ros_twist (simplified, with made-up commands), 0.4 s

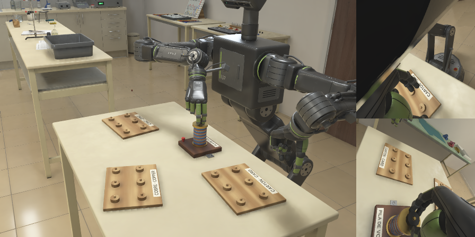R 302 115 118, 0 0 -100, 51 86 1, 19, tips 8 30 123, 24 63 125, 6 65 125, -10 43 56, -22 42 51. L 266 517 136, 0 0 -100, 35 94 0, 55, tips 15 -12 124, 24 -81 125, 7 -82 126, -9 -40 66, -21 -39 59. Base. Camera 907 1089 605, -43 -81 -39, -89 46 0

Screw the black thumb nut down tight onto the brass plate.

right_twist: {linear: {x: -0.001, y: -0.003, z: 0.000}, angular: {x: 0.00, y: 0.01, z: -0.73}}
right_gripper: {position: 0.001}
right_thumb: {thumb_x: 0.003, thumb_y: 0.002, thumb_z: 0.000}
right_index: {index_x: 0.000, index_y: 0.000, index_z: 0.000}
right_middle: {middle_x: 0.000, middle_y: 0.004, middle_z: 0.003}
right_ring: {ring_x: 0.000, ring_y: 0.000, ring_z: 0.000}
right_little: {little_x: 0.000, little_y: 0.000, little_z: 0.000}
left_twist: {linear: {x: 0.001, y: 0.000, z: 0.000}, angular: {x: 0.00, y: 0.00, z: 0.00}}
left_gripper: {position: 0.055}
left_thumb: {thumb_x: 0.000, thumb_y: 0.000, thumb_z: 0.000}
left_index: {index_x: 0.000, index_y: 0.000, index_z: 0.000}
left_middle: {middle_x: 0.000, middle_y: 0.000, middle_z: 0.000}
left_ring: {ring_x: 0.000, ring_y: 0.000, ring_z: 0.000}
left_little: {little_x: 0.000, little_y: 0.000, little_z: 0.000}
cmd_vel: {linear: {x: 0.000, y: 0.000}, angular: {z: 0.000}}
